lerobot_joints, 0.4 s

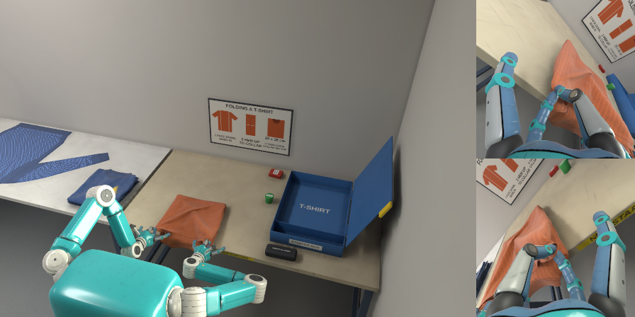R joints 52 44 -71 128 -13 -92 -92, 505 -158 45, 95 -2 -32, -32 0 -95, 0, tips 0 -8 121, 75 0 122, 0 2 118, -75 0 122. L joints 114 25 -135 124 -164 87 155, 512 135 46, 95 -2 -32, 32 -1 95, 0, tips 0 7 125, 75 0 122, 0 -3 121, -75 0 122. Torso joints 341. Base. Camera -670 -671 1456, 78 24 -58, 29 -96 -1
{"right_j1.pos": 52.0, "right_j2.pos": 43.8, "right_j3.pos": -70.6, "right_j4.pos": 127.5, "right_j5.pos": -13.1, "right_j6.pos": -92.0, "right_j7.pos": -92.5, "right_grip.pos": 0, "right_thumb_x.pos": 0.0, "right_thumb_y.pos": -7.6, "right_thumb_z.pos": 121.3, "right_index_x.pos": 74.8, "right_index_y.pos": 0.0, "right_index_z.pos": 121.9, "right_middle_x.pos": 0.0, "right_middle_y.pos": 2.1, "right_middle_z.pos": 118.3, "right_ring_x.pos": -74.8, "right_ring_y.pos": 0.0, "right_ring_z.pos": 121.7, "left_j1.pos": 114.1, "left_j2.pos": 25.4, "left_j3.pos": -135.4, "left_j4.pos": 124.4, "left_j5.pos": -163.7, "left_j6.pos": 87.3, "left_j7.pos": 155.3, "left_grip.pos": 0, "left_thumb_x.pos": 0.0, "left_thumb_y.pos": 7.1, "left_thumb_z.pos": 125.1, "left_index_x.pos": 75.5, "left_index_y.pos": 0.0, "left_index_z.pos": 121.6, "left_middle_x.pos": 0.0, "left_middle_y.pos": -2.5, "left_middle_z.pos": 120.8, "left_ring_x.pos": -75.4, "left_ring_y.pos": 0.0, "left_ring_z.pos": 121.6, "t1.pos": 340.8, "forward.pos": 0.0, "left.pos": 0.0, "turn_left.pos": 0.0}

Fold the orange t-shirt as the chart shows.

{"right_j1.pos": 51.3, "right_j2.pos": 43.6, "right_j3.pos": -71.5, "right_j4.pos": 127.4, "right_j5.pos": -14.8, "right_j6.pos": -92.1, "right_j7.pos": -92.0, "right_grip.pos": 0, "right_thumb_x.pos": 0.0, "right_thumb_y.pos": 2.8, "right_thumb_z.pos": 114.2, "right_index_x.pos": 74.9, "right_index_y.pos": 0.0, "right_index_z.pos": 121.8, "right_middle_x.pos": 0.0, "right_middle_y.pos": -8.1, "right_middle_z.pos": 111.8, "right_ring_x.pos": -75.2, "right_ring_y.pos": 0.0, "right_ring_z.pos": 121.6, "left_j1.pos": 114.3, "left_j2.pos": 23.4, "left_j3.pos": -137.1, "left_j4.pos": 124.2, "left_j5.pos": -163.6, "left_j6.pos": 88.1, "left_j7.pos": 157.8, "left_grip.pos": 0, "left_thumb_x.pos": 0.0, "left_thumb_y.pos": -25.4, "left_thumb_z.pos": 98.0, "left_index_x.pos": 75.2, "left_index_y.pos": 0.0, "left_index_z.pos": 121.8, "left_middle_x.pos": 0.0, "left_middle_y.pos": 29.9, "left_middle_z.pos": 88.2, "left_ring_x.pos": -76.2, "left_ring_y.pos": 0.0, "left_ring_z.pos": 121.5, "t1.pos": 339.8, "forward.pos": -0.2, "left.pos": 0.0, "turn_left.pos": 0.0}
